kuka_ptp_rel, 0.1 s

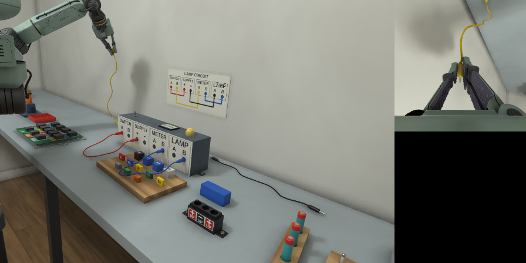R joints -65 112 56 89 -84 -93 -76, 802 159 406, 64 17 -75, -60 72 -35, 10. Torso joints 619. Base. Camera -147 -867 392, 85 45 -27, 49 -87 9

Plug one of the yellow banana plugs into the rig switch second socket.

PTP_REL {A1 0.54, A2 1.91, A3 -0.83, A4 -2.71, A5 -0.89, A6 -1.30, A7 3.81}
GRIP(0.4)
